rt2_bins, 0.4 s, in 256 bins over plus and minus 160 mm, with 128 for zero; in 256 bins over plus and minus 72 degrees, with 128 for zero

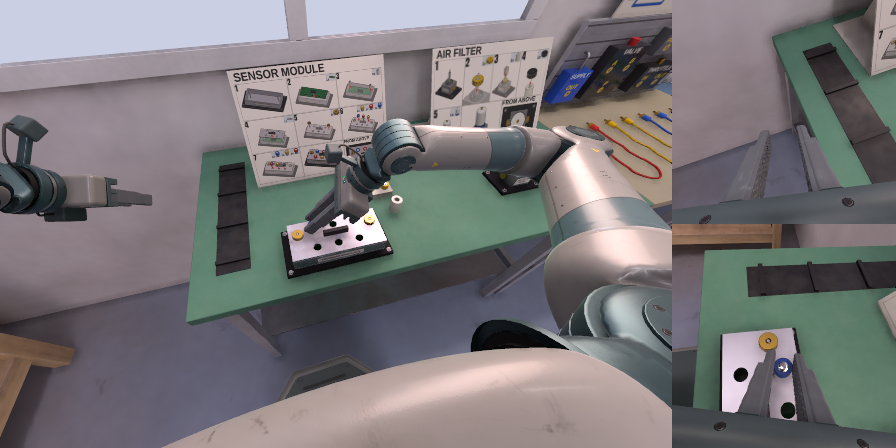R 468 -60 921, 17 59 -79, 96 -28 -1, 22. L 588 298 981, 60 -14 -79, -23 -97 1, 34. Camera 126 -20 1372, 57 -17 -80, -28 -96 0

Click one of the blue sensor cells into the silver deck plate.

0 127 128 126 128 128 128 255 128 128 128 128 128 128 188
